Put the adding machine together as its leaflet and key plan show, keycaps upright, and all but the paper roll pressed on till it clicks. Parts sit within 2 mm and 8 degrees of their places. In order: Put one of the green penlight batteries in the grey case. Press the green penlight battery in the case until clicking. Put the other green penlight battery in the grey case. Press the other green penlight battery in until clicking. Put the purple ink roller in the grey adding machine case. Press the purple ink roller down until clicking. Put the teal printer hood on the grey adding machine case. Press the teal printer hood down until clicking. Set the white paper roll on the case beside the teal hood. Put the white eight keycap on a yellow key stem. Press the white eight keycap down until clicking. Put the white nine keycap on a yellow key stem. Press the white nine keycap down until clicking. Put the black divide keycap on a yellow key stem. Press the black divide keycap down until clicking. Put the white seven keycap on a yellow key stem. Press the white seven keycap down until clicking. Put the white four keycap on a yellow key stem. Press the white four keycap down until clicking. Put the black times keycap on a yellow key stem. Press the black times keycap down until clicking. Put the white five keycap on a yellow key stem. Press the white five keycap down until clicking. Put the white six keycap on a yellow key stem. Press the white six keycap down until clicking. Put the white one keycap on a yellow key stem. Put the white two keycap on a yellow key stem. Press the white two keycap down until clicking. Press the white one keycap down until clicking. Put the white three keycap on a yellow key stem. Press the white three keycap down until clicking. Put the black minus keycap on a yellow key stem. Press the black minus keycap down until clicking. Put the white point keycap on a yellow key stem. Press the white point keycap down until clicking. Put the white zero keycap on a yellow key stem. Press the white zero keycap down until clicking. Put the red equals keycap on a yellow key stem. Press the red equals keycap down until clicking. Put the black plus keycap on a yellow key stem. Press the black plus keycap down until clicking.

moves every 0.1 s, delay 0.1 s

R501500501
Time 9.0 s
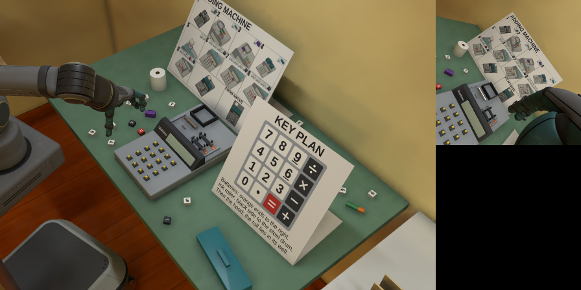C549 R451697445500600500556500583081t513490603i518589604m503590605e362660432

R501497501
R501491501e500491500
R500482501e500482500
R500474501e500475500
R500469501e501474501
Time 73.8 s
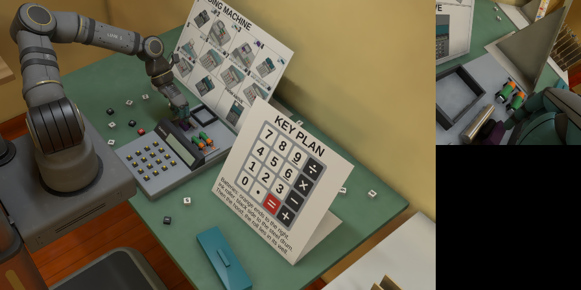C549 R475757507501600500563499423023t513514604i512565605m505536562e395672494

R501513500
R501514500
R500513500
Ri501501501
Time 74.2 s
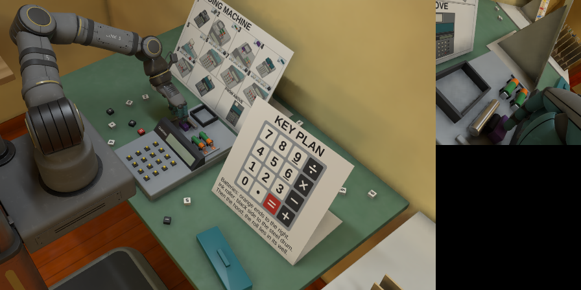C549 R474758507501600499563499423023t513514604i512563604m505536562e395673494

hold
Ri501502502
hold
R500506500t500494500i501509502
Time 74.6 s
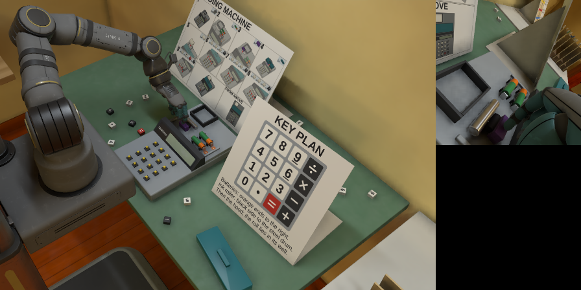C549 R474758507502600499563498423023t513514604i512563604m505536562e395674494

R501495499t500488500i502517501e500495498
R506485489501499503500t500484500i502524499
R514476472501497502500i502522498
R521477454501494501500i499505499
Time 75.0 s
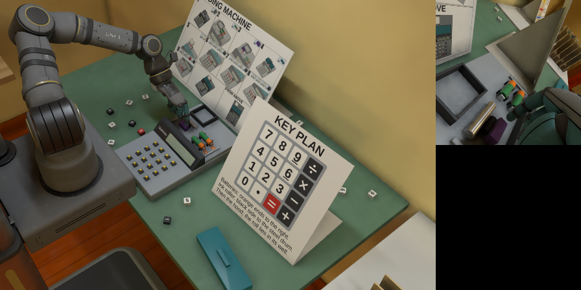C549 R475755506500600499564499423044t512502605i514582605m505536562e394672493

R527487440501491500500i498496501
R531497431500490500500
R533504427500489500500
R534508426500487500500
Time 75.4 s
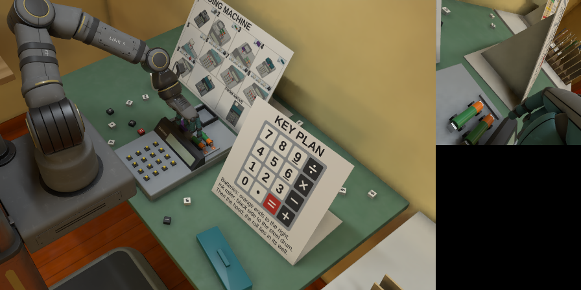C549 R484751484500600500572501430049t513498604i512582606m505536562e397662490

R534510427499485500500
R533511428499484499500
R533511428500482499500
R531509430500480499500
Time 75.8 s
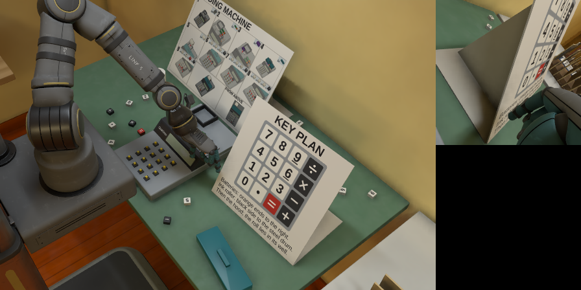C549 R496754458499600500583500445049t513498604i512582606m505536562e417652486

R529506434500477499500e577475433
R525504438500474499500e563483427
R520501441501471500500e548489425
R515498443501468500500
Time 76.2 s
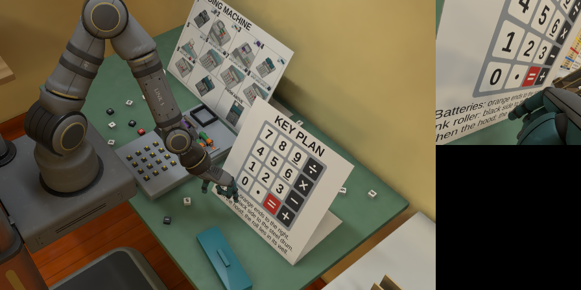C549 R506757434500600499596500472049t513498604i512582606m505536562e446643465

R510496444501466500500
R504495443501464500500
R499496440500463500500e521512451
R494497441500464500500e522519461
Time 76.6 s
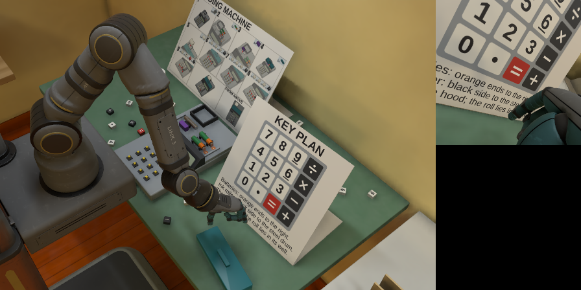C549 R509756414501600500599499515049t513498604i512582606m505536562e456641440

R493499453500472501500e519519472
R494500469500481501500
R497500485500491501500
hold
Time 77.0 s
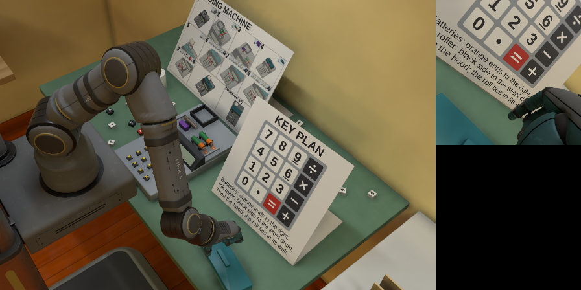C549 R507755399500600500589500546049t513498604i512582606m505536562e463647429

hold
R501500500500500500500
hold
hold
R500513501
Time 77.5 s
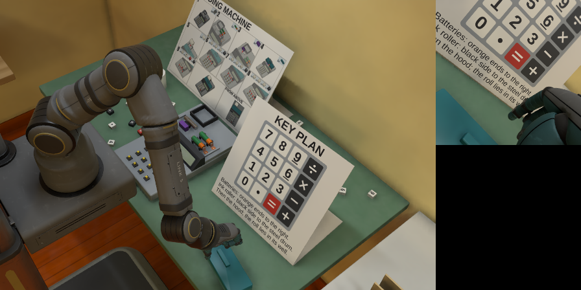C549 R507755398500600500588500547049t513498604i512582606m505536562e463648428

R500526502
R500531502
R501526501
R500518501
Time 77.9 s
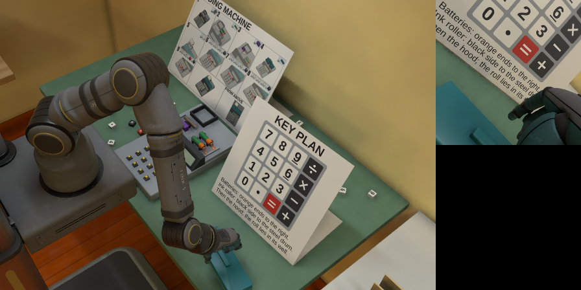C549 R507762398500600500588500547049t513498604i512582606m505536562e467653426

R500511500t500503500i500499499
R501506500t500505500i500497499
Rt500505500i500497500
R500501501t500505500i500495500
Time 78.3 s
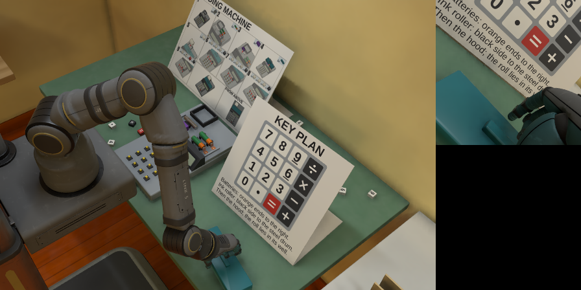C549 R507767398500600500588500547045t513500604i512580605m505536562e470656425

Rt500505500i500494500
Rt500505500i500496500
Rt500504500i500495500
Rt501508500i501492500
Rt501517499i501482499m500500498
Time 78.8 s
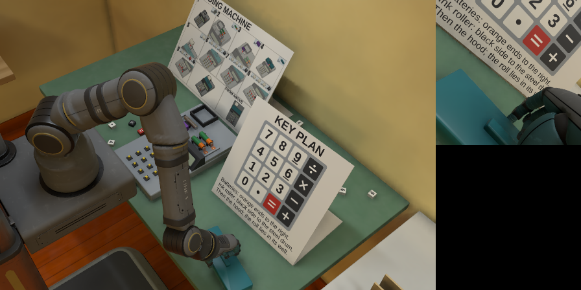C549 R507768398500600500588500547037t513505604i513574605m505536562e470657425

Rt501525497i502474497m500500497
hold
Rt501526496i502474496m500500497
Rm500500497
hold
Rt502526496i503474496m500500497
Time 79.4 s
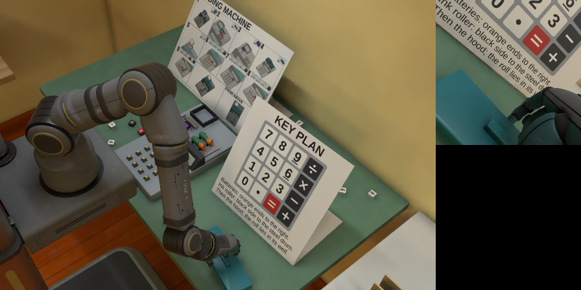C549 R507768398500600500588500547036t512506605i512573605m505536558e470657425

hold
R500500501
Rm500501498
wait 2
R500492502
R500481505
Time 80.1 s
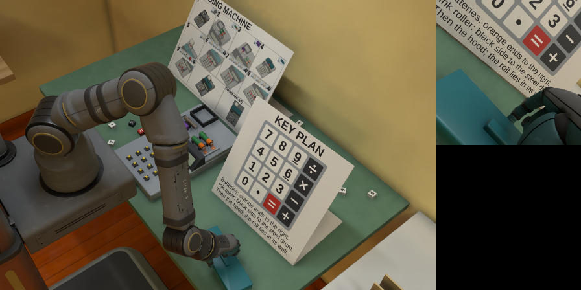C549 R507768398500600500588500547036t513506605i513573605m505537553e470657425

R501464516
R501452529
R500448544
R497451555
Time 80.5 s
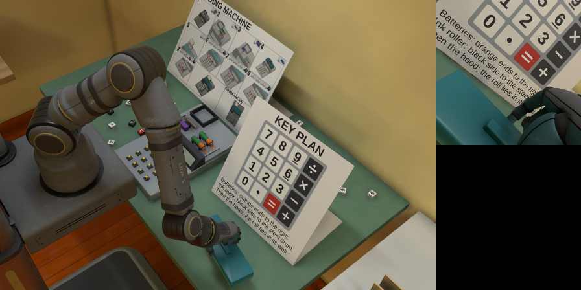C549 R507757403500600500588500547036t513506605i513573605m505537553e463648430

R495457564500498500500
R493463569501497500500
R491470571501495501500
R489475572501494501500
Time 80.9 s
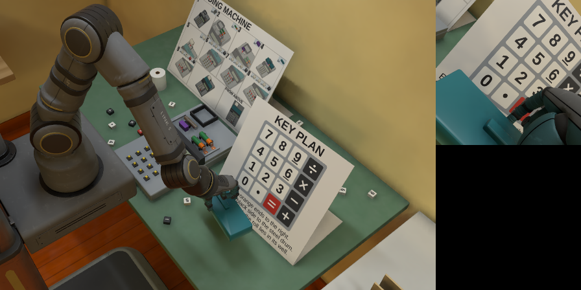C549 R506741425501600499588500548036t513506605i513573605m505537553e443633437

R486481573500493500500
R483486574500493500500
R480493574500492500500
R478500573501492500500
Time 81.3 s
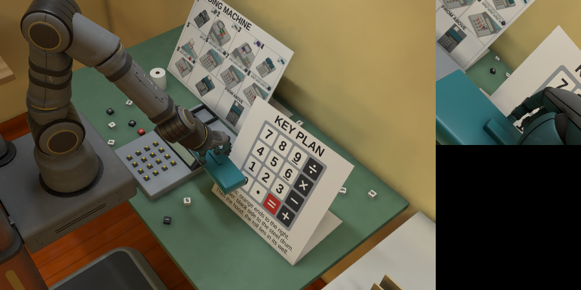C549 R501733451500600499584500555036t513506605i513573605m505537553e428629437

R477507569501492500500
R477514563501493501500
R480518553500494501500
R483522543
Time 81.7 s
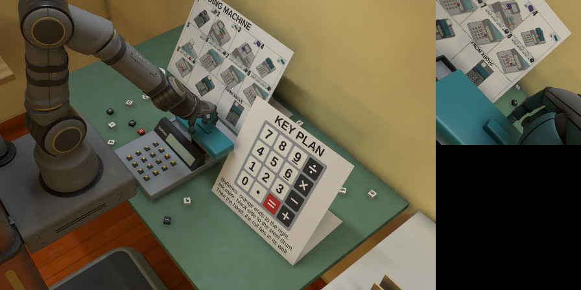C549 R493735476500600500578500563036t513506605i513573605m505537553e427629440

R486527537501500500500
R489531533501502500500
R494528525500504499500
R497521517500504499500
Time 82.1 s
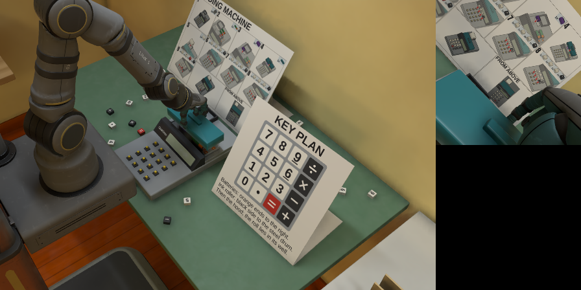C549 R487745491499600500577501564036t513506605i513573605m505537553e431632453

R499512508
hold
hold
hold
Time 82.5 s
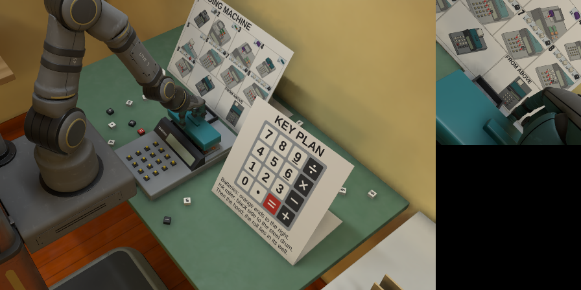C549 R486750496500600500579500561036t513506605i513573605m505537553e432635461

hold
hold
R502504500501500502500
R502508500501500503500
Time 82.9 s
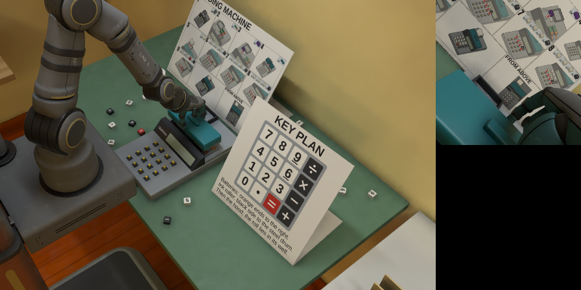C549 R486750496500600500579500561036t513506605i513573605m505537553e432635461

R502512499
R501512499
R500511500
R500509500
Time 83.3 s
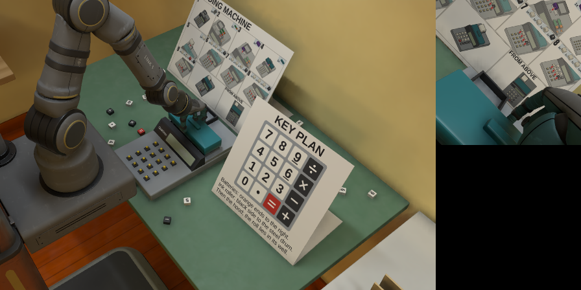C549 R486754496498600501579502561036t513506605i513573605m505537553e436637463

R501506500
R501504500
hold
hold
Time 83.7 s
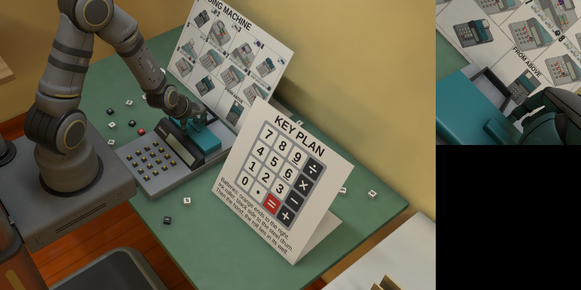C549 R486757496498600500579502561036t513506605i513573605m505537553e437639466

hold
Rt501513499i500487499
Rt501500500i500499500
Rt500499500i500501500
Rt500499500i501502500
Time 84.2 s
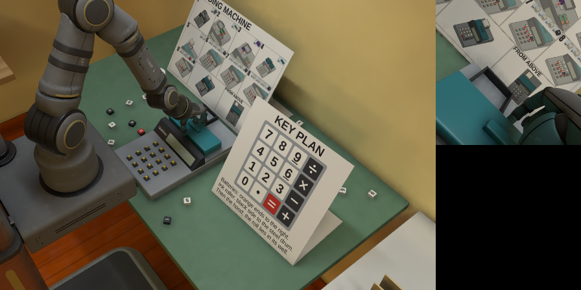C549 R486757496498600501579502561038t513505604i512573605m505537553e437639466

Rt500499500i501502500
Rt500498500i500503500
Rt500494500i500505500m500499503
Rt500495500m500499506
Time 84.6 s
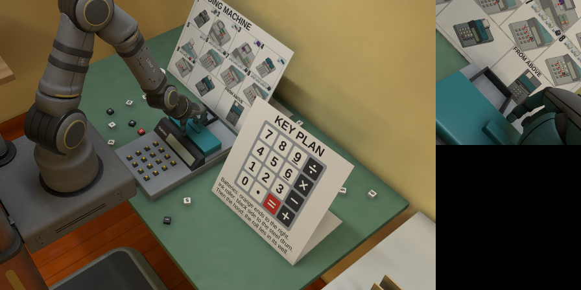C549 R486757496498600501579501561042t513502604i513576605m505537553e437639466

Rt500497500i500502500m500499506
Rm500500505
R501495500t500501500m500500504
R503485501
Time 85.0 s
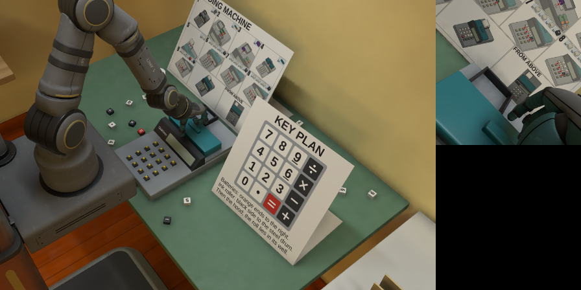C549 R486757496498600501579502561047t513498604i513580605m505536560e437639466

R510481508
R523487518500500498500
R526497521
R518505514499500498500
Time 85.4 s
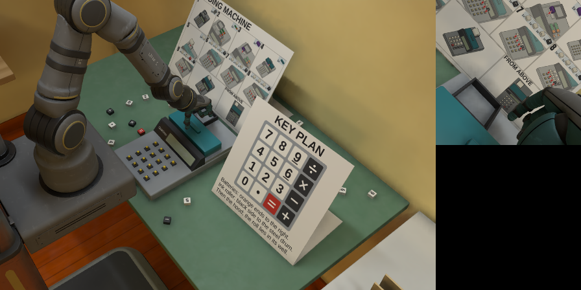C549 R491752500499600501579501561046t513499604i513580605m505536562e436637463

R508510505
R502515501
R500516499
R499516498
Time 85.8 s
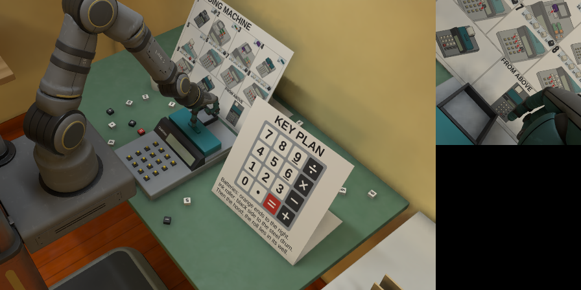C549 R495754503500600499579501561049t512496604i513580605m505536562e439640466

Rt501505501
Rt502506501
hold
Rt502507502
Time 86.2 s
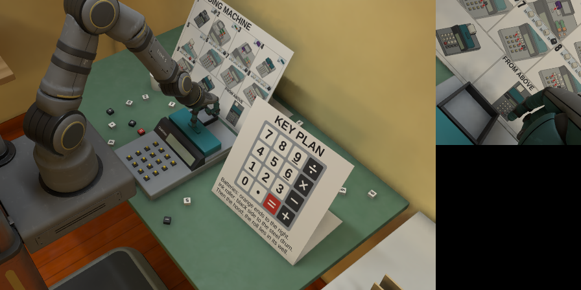C549 R495754503498600498579503561049t512496604i513580605m505536562e440640466

R499508497t502507502
R499497497t502508502
R499488498
R500480499t501506501
R500480499t499500500
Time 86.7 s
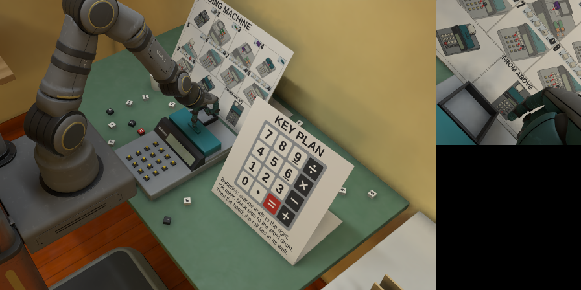C549 R494753502498600498579502561044t514502605i513580605m505536562e439639465

Rt499497499
Rt499496499
R501499500
hold
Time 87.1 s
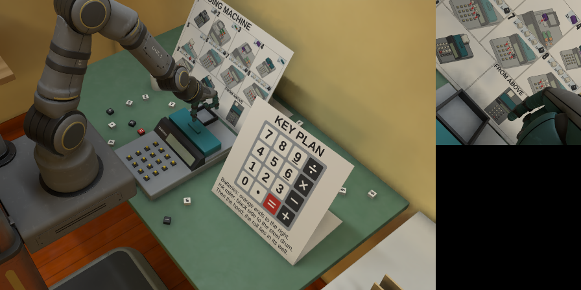C549 R494748502500600500579500561044t513501605i513580605m505536562e437636461

hold
R501495501
R500489504
R496479516497497498500
R492473530494493495500i500499500
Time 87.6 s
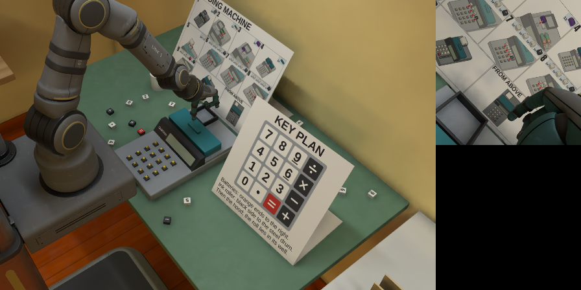C549 R494746503500600500579500561046t513500605i513580605m505536562e436636460

R485474546491490492500t500501500
R479480555489488489500
R472488562487486487500
R467495564486485484500
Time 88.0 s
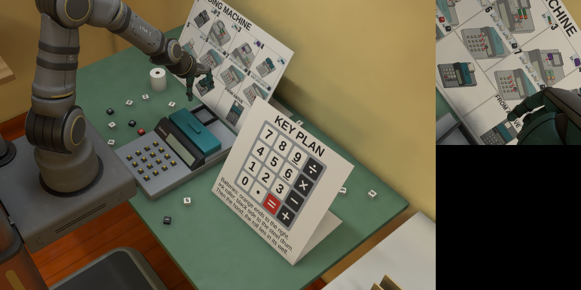C549 R490737516509599490572500569045t513500605i513579605m505536562e426635465

R461503563486485483500e450530540
R456509560487485481500e449536537
R452516555488486481500e449542532
R449521551489487481500
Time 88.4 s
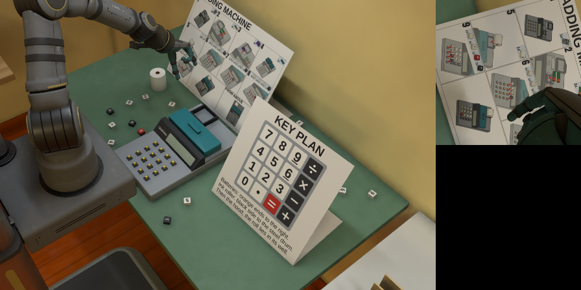C549 R477737538531592477558501581044t513500605i513579605m505536562e409645479

R446526545490488482500
R444530539492489483500
R446531532494491486500
R451530526495493489500
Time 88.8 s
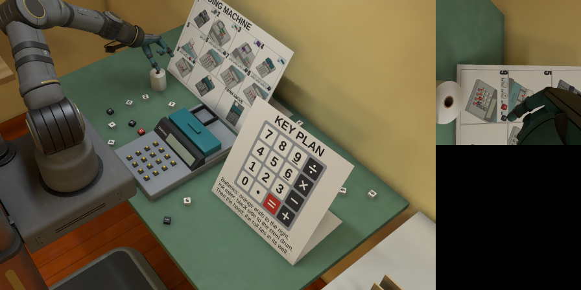C549 R459745556555579472545500589044t513500605i513579605m505536562e392662488

R463524519497495493500
R476517513
R488509507500498499500
hold
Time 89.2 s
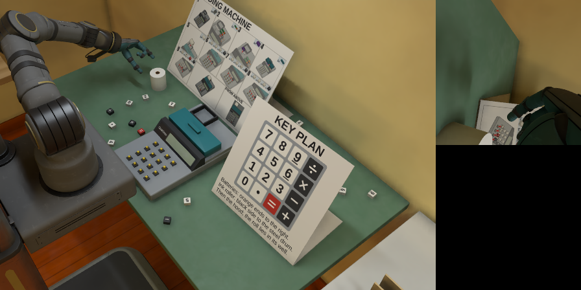C549 R444754564565571472539500592044t513500605i513579605m505536562e385675490

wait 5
R501499499
hold
hold
hold
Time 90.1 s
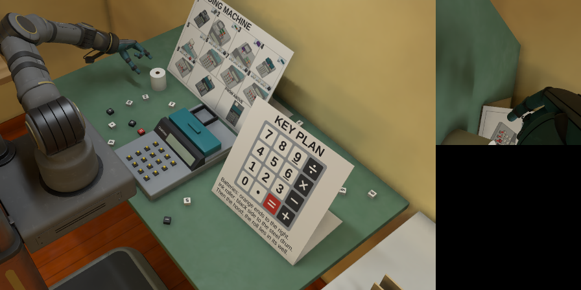C549 R443755564566571473538500592044t513500605i513579605m505536562e384676490

R511510495
R520520492
R524524490
R520520492
R514513494
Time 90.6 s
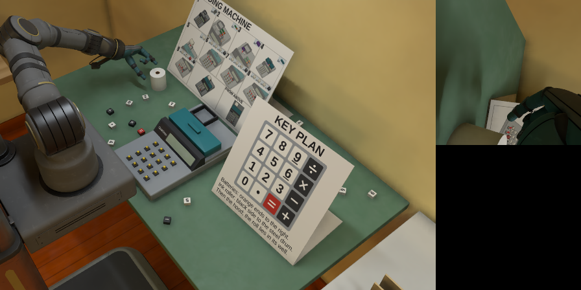C549 R448761562566570473538500592044t513500605i513579605m505536562e385679491

R509508496t500502500i500497500
R505504498t500504500i500494500
R503503499t500504500
R502501499t500504500i500495500
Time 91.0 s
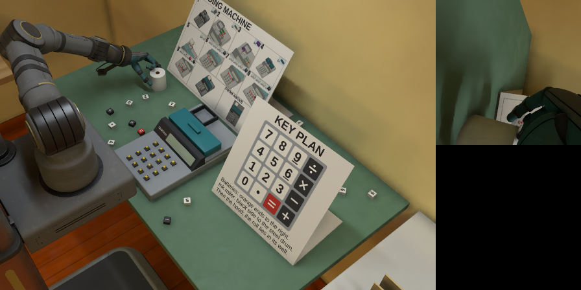C549 R452765561566571473538500592042t513502605i513576605m505536562e385682492

Rt500504500i500495500
Ri500495500
Rt500503500i500495500
Rt500503500i500495500
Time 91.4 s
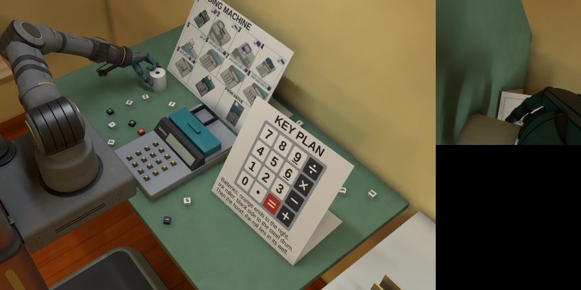C549 R452765561566571473538500592034t513507605i513569605m505536562e385682492

Rt500504500i499500500
Rt500504500i500501500
Ri500495500
Rt500511499i501486498m500500498
Rt501518498i502478496m500500497
Rt501520497i502479496
